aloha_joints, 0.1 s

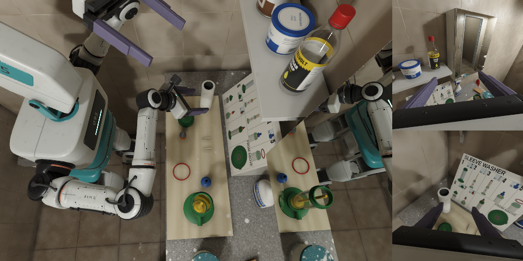R joints 106 10 -81 100 -111 73 60, 506 128 243, 59 42 -69, 58 -82 0, 88. L joints 137 16 -47 76 75 -99 -129, 421 28 668, 85 -42 -32, -38 -90 19, 128. Torso joints 367. Base. Camera 497 -325 1048, 1 38 -93, 100 6 3
[2.390, 0.279, -0.817, 1.325, 1.308, -1.720, -2.246, 1.00, 1.857, 0.181, -1.419, 1.742, -1.943, 1.269, 1.050, 0.69, 0.367, 0.000, 0.000, 0.000]

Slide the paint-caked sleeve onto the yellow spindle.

[2.390, 0.279, -0.817, 1.326, 1.308, -1.719, -2.246, 1.00, 1.822, 0.069, -1.429, 1.595, -1.970, 1.181, 0.953, 0.69, 0.367, 0.000, 0.000, 0.000]
